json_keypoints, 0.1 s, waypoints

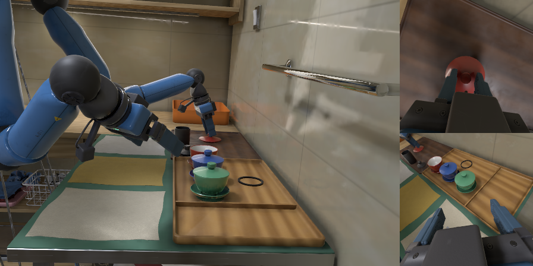R 454 -333 975, 54 61 -57, 75 -66 0, 94. L 635 398 843, 34 8 -94, 22 -98 0, 37. Base. Camera 484 -1059 1159, 7 97 -22, 100 -6 6
{"right": {"points": [389.0, -407.0, 1043.6, 411.2, -295.6, 974.7, 496.8, -370.9, 974.9]}, "left": {"points": [594.2, 389.2, 955.4, 640.7, 370.4, 842.7, 628.4, 426.0, 842.7]}, "base": [0.0, 0.0, 0.000]}

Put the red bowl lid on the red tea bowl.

{"right": {"points": [389.0, -406.2, 1044.6, 411.6, -295.2, 975.1, 496.4, -371.3, 974.5]}, "left": {"points": [594.5, 388.6, 953.3, 641.1, 369.9, 840.6, 628.7, 425.6, 840.7]}, "base": [0.3, 0.0, 0.000]}
